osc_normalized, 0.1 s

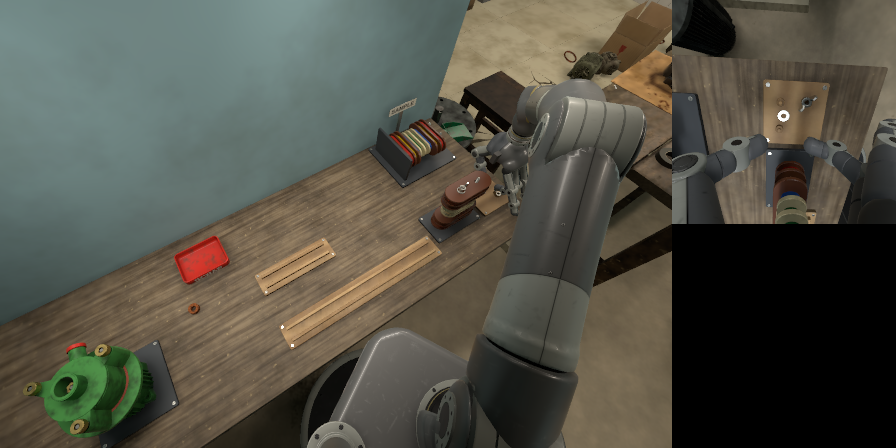R 749 69 74, -1 0 -100, -48 -88 0, 43, tips 0 -32 159, 30 121 160, 0 35 163, -30 124 157. Base. Head 29 60. Camera -1 189 846, 44 24 -87, 49 -87 0

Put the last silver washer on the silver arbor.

[0.014, -0.006, -0.038, 0.000, 0.000, 0.000, 0.56, 0.000, 0.000, 0.000, 0.000, 0.000, 0.000, 0.000, -0.016, 0.002, 0.000, 0.000, 0.000, 0.000, 0.000, 0.000, 0.000, 0.000]
